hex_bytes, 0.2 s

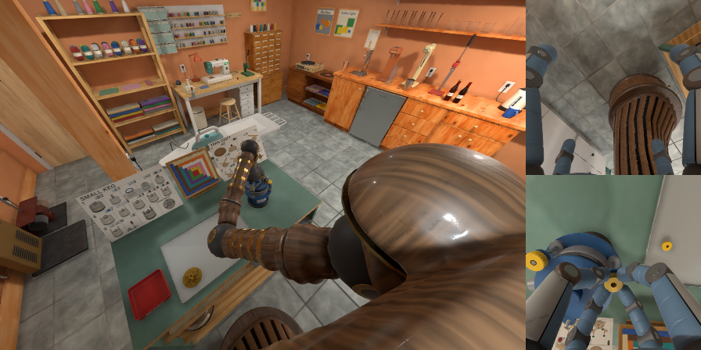R -58 778 654, 0 100 0, -100 0 1, 21, tips 0 -20 178, 20 0 178, 0 21 178, -20 1 178. L -464 925 -398, 0 100 0, -76 0 65, 195, tips 0 110 179, 110 0 179, 0 -110 179, -110 0 179. Base. Head -36 46. Camera 1791, 0 72 70, 100 0 0

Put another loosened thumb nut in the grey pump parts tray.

7FE80777C8068047EDF7A8007F381A81980081A80081981A7D97F381A800800800800800800000800800800800800800800800800800800800800800800800800
